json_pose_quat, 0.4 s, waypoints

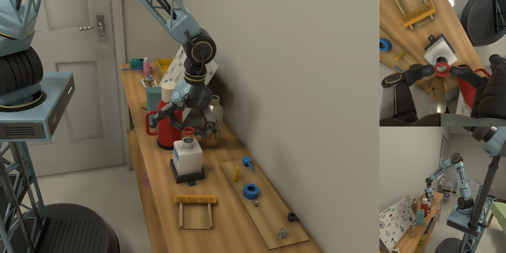R 591 -101 169, -6 3 -100, -87 48 6, 33, tips 0 -31 158, 30 110 167, 0 26 160, -30 110 167. Base. Camera 500 -932 714, 10 84 -53, 100 -9 4
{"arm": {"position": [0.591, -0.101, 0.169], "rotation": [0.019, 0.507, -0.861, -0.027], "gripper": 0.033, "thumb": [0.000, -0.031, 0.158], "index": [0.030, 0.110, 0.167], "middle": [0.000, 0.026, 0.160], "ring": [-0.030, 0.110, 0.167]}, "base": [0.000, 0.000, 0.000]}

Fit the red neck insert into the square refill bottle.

{"arm": {"position": [0.591, -0.101, 0.166], "gripper": 0.028, "thumb": [0.000, -0.028, 0.157], "index": [0.030, 0.110, 0.168], "middle": [0.000, 0.024, 0.160]}}
